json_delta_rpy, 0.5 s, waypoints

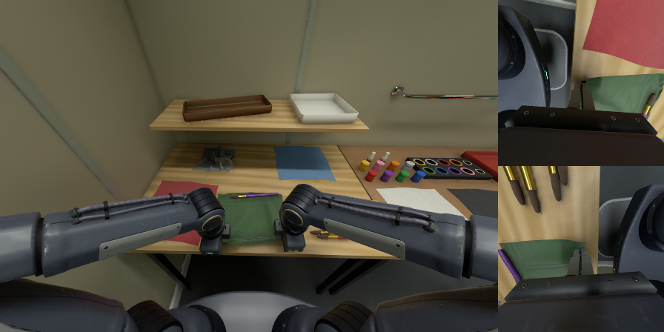R 288 -114 30, 12 0 -99, -99 0 -12, 2. L 278 94 30, 12 0 -99, 99 0 12, 2. Base. Head 0 42. Camera 55 0 550, 74 0 -67, 0 -100 0

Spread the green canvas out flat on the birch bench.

{"right": {"position": {"x": -6.5, "y": -0.1, "z": -12.7}, "rotation": {"roll": -0.1, "pitch": 1.5, "yaw": 0.0}, "grip": 0.03}, "left": {"position": {"x": -6.4, "y": -0.1, "z": -12.2}, "rotation": {"roll": 0.1, "pitch": 1.3, "yaw": 0.0}, "grip": 0.03}, "base": {"forward": 0.2, "left": 0.2, "turn_left": 0.0}, "head": {"pan": 0.0, "tilt": 0.1}}
